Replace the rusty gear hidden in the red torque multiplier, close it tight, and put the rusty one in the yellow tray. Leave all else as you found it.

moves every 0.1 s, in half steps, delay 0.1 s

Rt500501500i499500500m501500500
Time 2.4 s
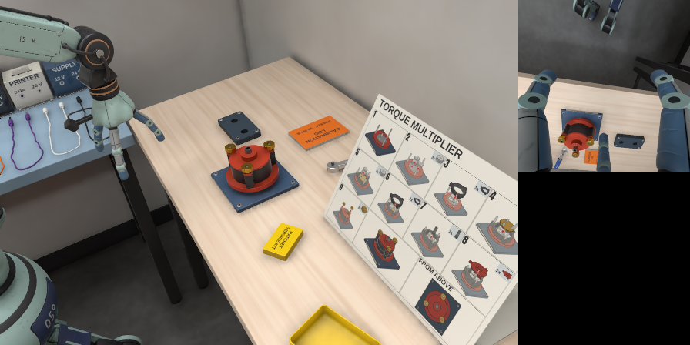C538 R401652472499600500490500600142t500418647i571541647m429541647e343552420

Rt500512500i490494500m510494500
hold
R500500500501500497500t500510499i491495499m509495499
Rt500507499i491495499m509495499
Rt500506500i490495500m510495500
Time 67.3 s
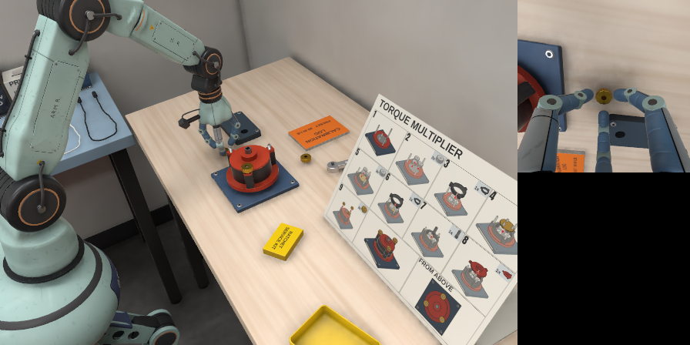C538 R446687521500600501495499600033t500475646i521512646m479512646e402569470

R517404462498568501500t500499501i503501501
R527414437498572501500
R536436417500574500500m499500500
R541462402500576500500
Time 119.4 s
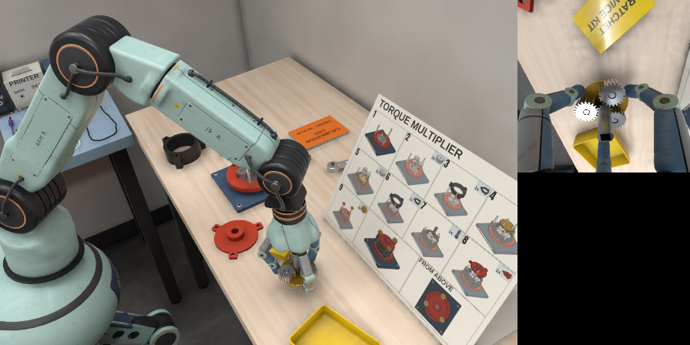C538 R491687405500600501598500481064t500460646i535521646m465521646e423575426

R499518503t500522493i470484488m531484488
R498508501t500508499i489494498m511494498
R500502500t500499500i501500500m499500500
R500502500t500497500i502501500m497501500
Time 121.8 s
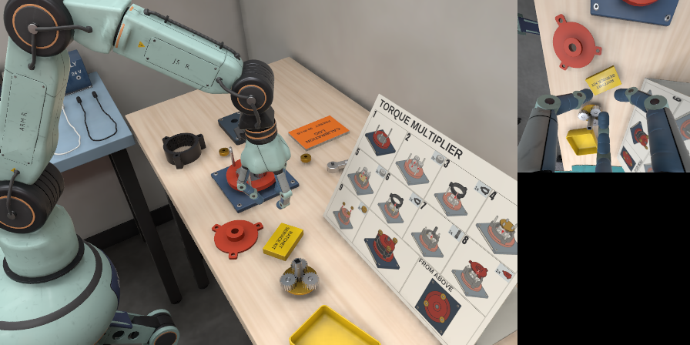C538 R481664439501600499600499509036t500473645i523513645m477513645e403561440

R466492624501474502500t500503500i495497499m505498499
R464492625503472501500t500493504i508505505m492505505
R466496624503474501500i514508507
R469506615501476502500
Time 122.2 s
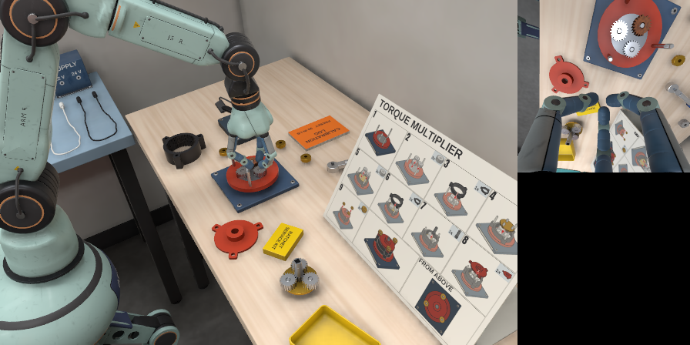C538 R473662466501600499596499528019t500480644i514508643m486508643e398559446

R474516600501478502500
R482524570503484501500
R490524534503490501500
R497516511
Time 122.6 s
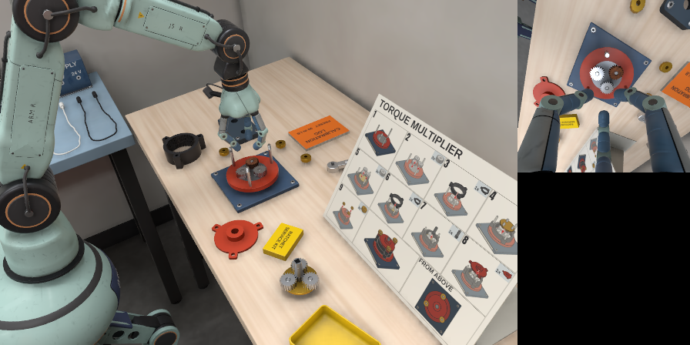C538 R467665487501600499590500543035t500474647i522513646m478513647e398561452

R501506502
R500502500
hold
R501500502
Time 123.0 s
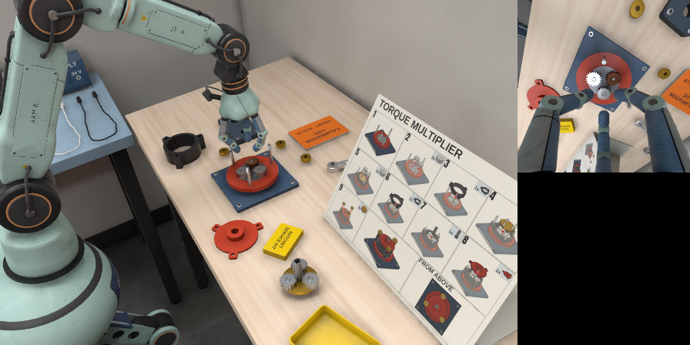C538 R467667488500600500589500545035t500474647i522513647m478513647e399561453

R502504515
R501514528
R502536529
R503556524
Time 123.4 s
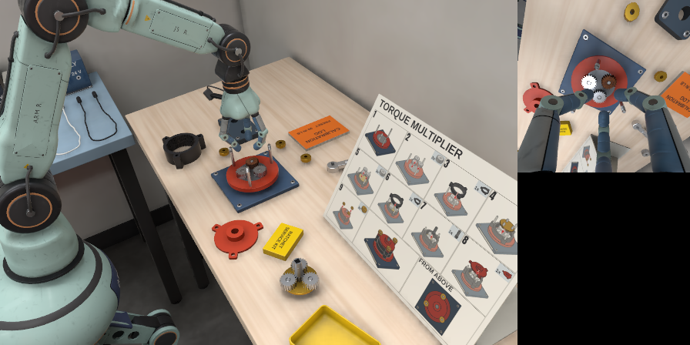C538 R467669492500600500589500545035t500474647i523513647m478513647e401562455

R501564513
R500560504
R500542500
R500524500
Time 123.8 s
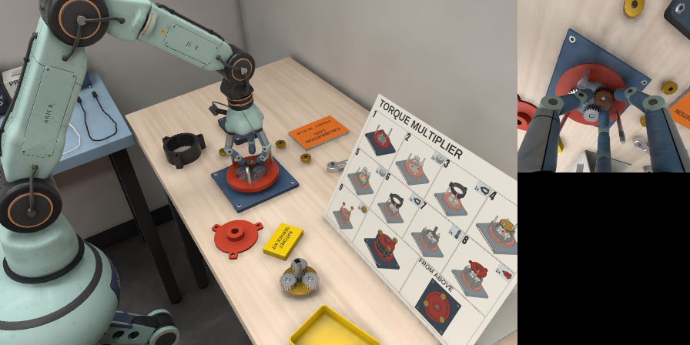C538 R467682495500600500589500545035t500474647i523513647m478513647e407567459

R499512498
hold
R500500500
Rt500506500i496498500m505497500
hold
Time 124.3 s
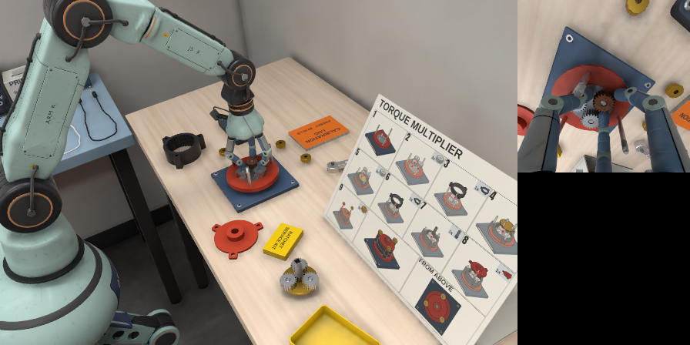C538 R467685495500600500589500545035t500474647i523513647m478513647e408568460

Rt500506500i496497500m505497500
Rt500500499i496497500m501499499
Rt500505498i495497498m506496497
Rt500511495i488493494m514491493
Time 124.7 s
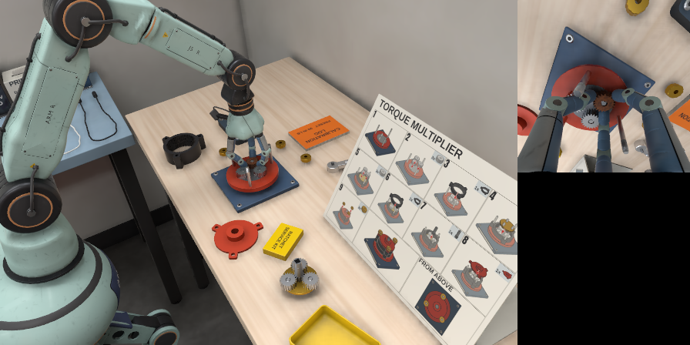C538 R467685495500600500589500545028t500478647i519511647m481511647e408568460

Rt500514494i486492492m516491492
hold
Rt500512495m515491492
hold
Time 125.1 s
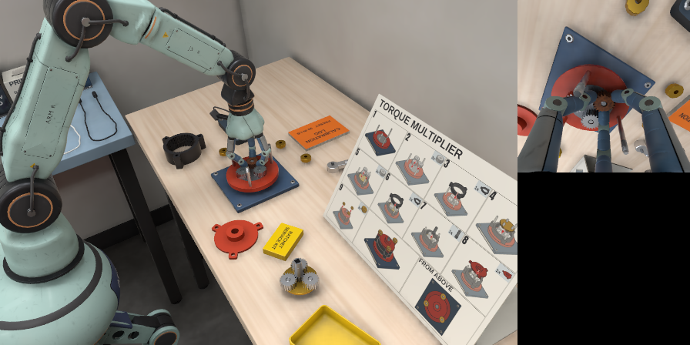C538 R467685495500600500589500545026t500480646i518510646m482511647e408568460

hold
R500484500
R500468500
R500450500
R500440500
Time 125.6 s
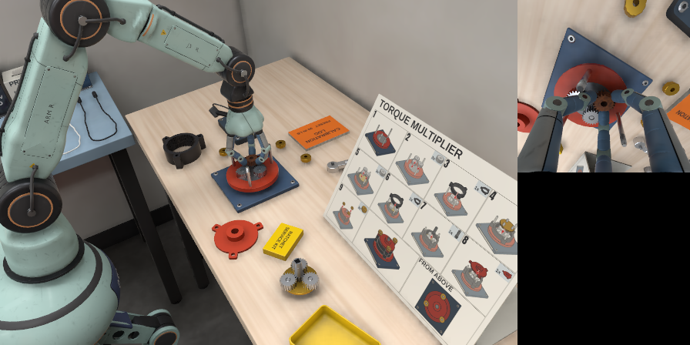C538 R467681495500600500589500545026t500480646i518510646m482511647e407567459

R501436497
R501440490t500513494i484492492m517490491
R510454463500502500500t500515494i482491491m519489490
R518468430500504500500t500517492i481490489m521488488
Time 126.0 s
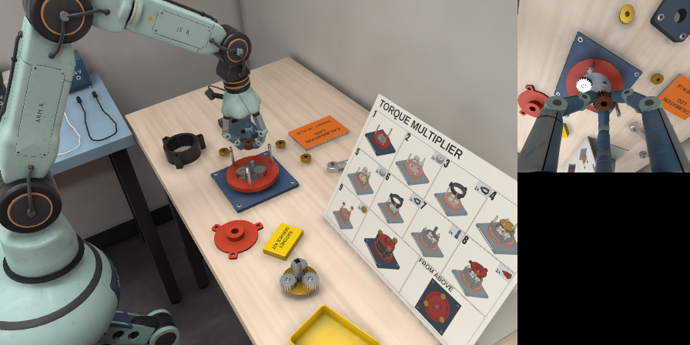C538 R467668494500600500589500545025t500480646i518511646m482511647e401563455

R527484402500504500500i481489489
R531494385498506501500
R533504381498506501500t500516493
R534510379498506501500
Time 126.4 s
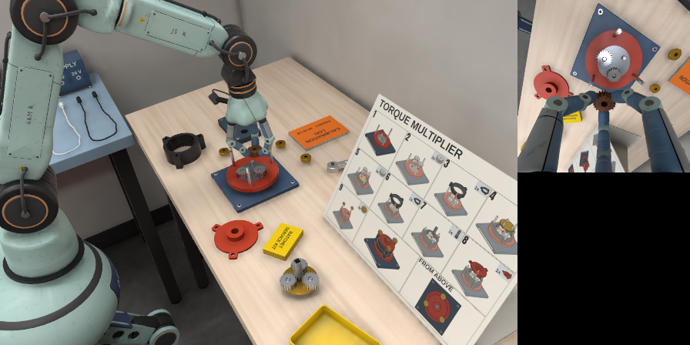C538 R473664474500600501591499542025t500481646i518511646m482511647e400560449

R532512380497506499500
R534510379499506498500
R534510379499506498500
R532512380497506499500
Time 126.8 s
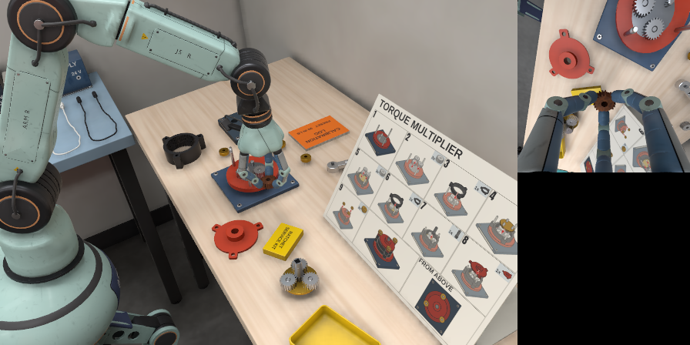C538 R480666448500600501593499538025t500481646i518511646m482511647e404561442

R534512379497506499500
R533510381498506501500
R533510381498506501500
R535512378497506499500
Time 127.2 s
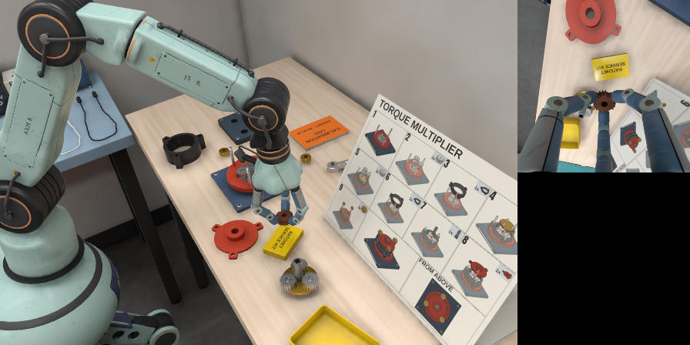C538 R487668422500600501594500534025t500481646i518511646m482511647e411565434

R534512379497506499500
R534512379499506498500
R534514379499506498500
R532518384497506499500
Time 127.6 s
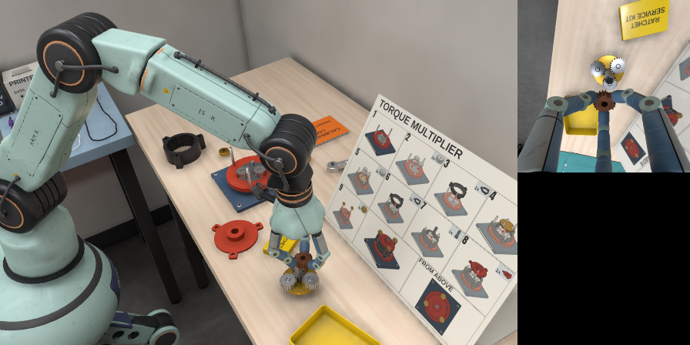C538 R495671395500600501596500529025t500481646i518511646m482511647e420573422

R530526392
R527534406499504498500
R517534440499504498500
R508530471
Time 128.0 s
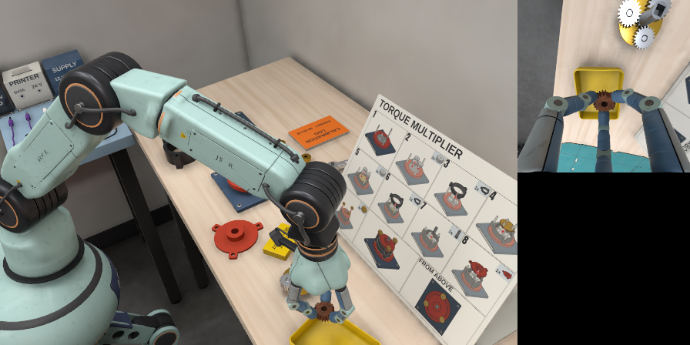C538 R502676372500600501597500526025t500481646i518511646m482511647e429584409

R505516492
hold
hold
hold
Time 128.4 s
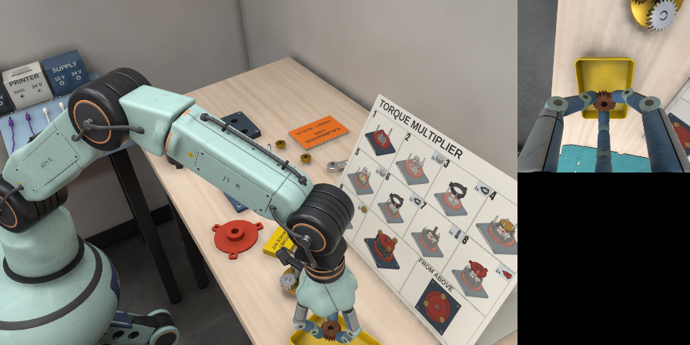C538 R503680368500600500597500525025t500481646i518511646m482511647e431588407

R503514501
R504530500
R504544500
R503550501
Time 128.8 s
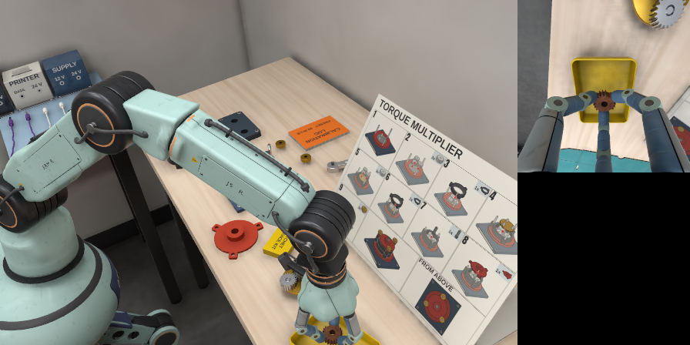C538 R503684368500600500597500525025t500481646i518511646m482511647e432589406

R500540500i480490489
R500526500t500512495i485492493m517491492
Rt500504499i495497498m506497498
Rt500499500i501500500m499500500
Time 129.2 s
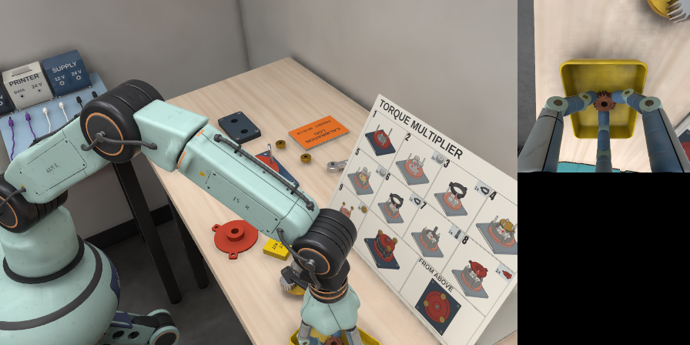C538 R503692368500600500597500525025t500480647i518511646m482511647e434593405

Rt500497500i503501500m497501500
Rt500495499i504502499m496502499
R500500500t500494499i505503500m496502499
Rt500496500i503501500
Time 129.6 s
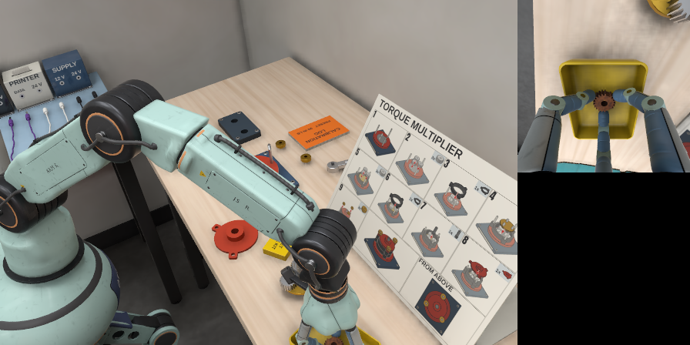C538 R503692368500600500597499525033t500476646i521513646m478512647e434593405

R500498500m499501500
R500486500
R500472500t500498500i501501500m498501500
R498456501
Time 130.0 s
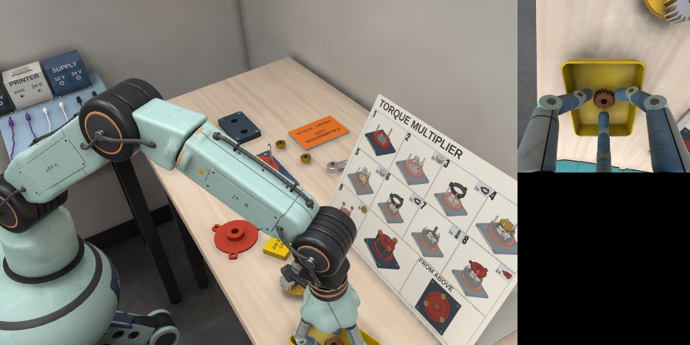C538 R504690368501600500597499525038t500473647i524513646m477514646e433592406

R498440504
R496422516500502500500
R490418534
R481434561
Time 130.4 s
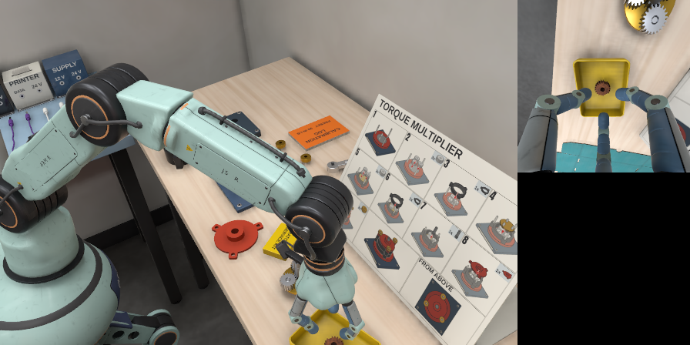C538 R503676370501600500597499524042t500471647i525514646m475515646e430586408

R475454586501502502500
R471476602
R467492611500502500500
R468498613500502500500
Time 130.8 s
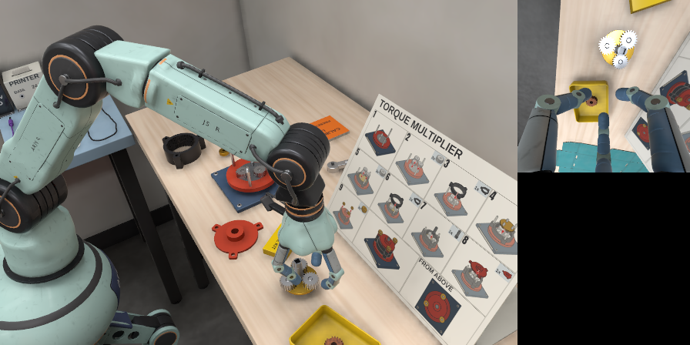C538 R497667390501600500597499523042t500471647i525514646m475515646e422575419

R472500615501502502500
R478502617501502502500
R483504618503502501500
R487504618503502501500
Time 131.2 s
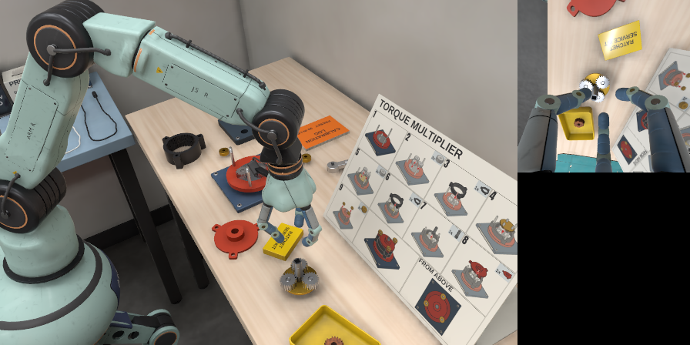C538 R491667415501600499598500522042t500471647i525514646m475515646e414568431

R494506616501502502500
R504508617502502499500
R509512619502502499500
R519512615503502501500
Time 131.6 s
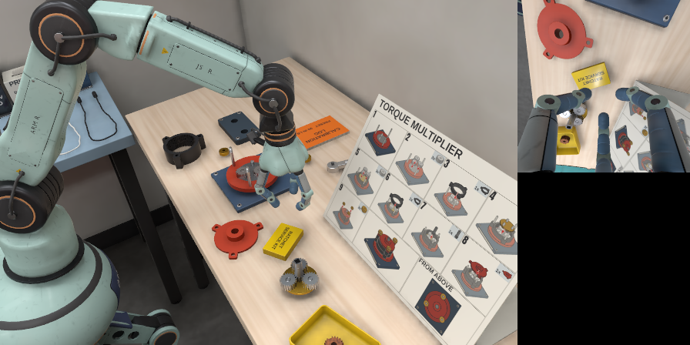C538 R490669441501600499598499520042t500471647i525514646m475515646e412566439

R528514614503502501500
R538518608
R546518603502502499500
R552518593502504499500
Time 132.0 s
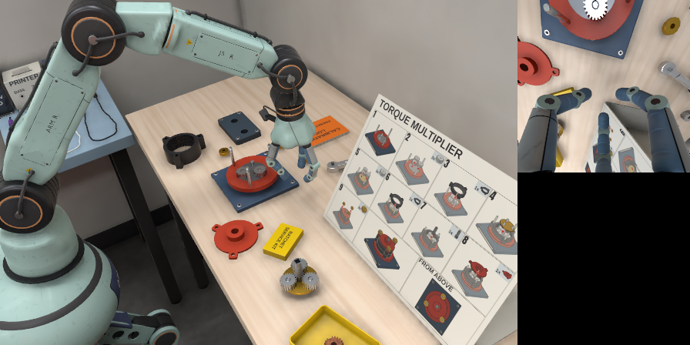C538 R497672465500600500598500519042t500471647i525514646m475515646e418572448

R551520579
R539516553
R525508529
R513502513
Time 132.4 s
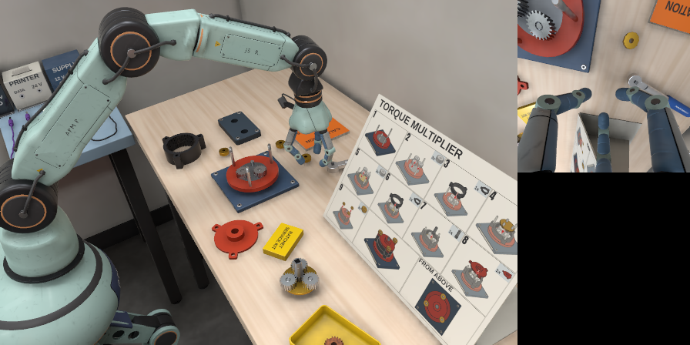C538 R506676481500600500599500517042t500471647i525514646m475515646e427583456

hold
hold
hold
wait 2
B509502500
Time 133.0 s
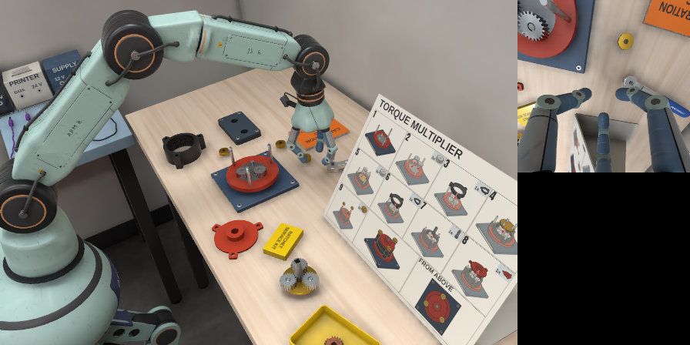C538 R507676481500600500599500517042t500471647i525514646m475515646e428584456

B523504500
B538507500
R508506505 B549509500
B553510500
